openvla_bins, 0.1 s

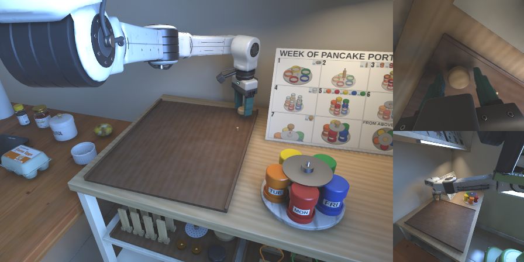R 173 -83 1021, 5 85 53, 40 47 -79, 54. Base. Camera 531, -5 -84 -54

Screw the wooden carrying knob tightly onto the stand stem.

128 129 129 128 128 128 147 128 128 128
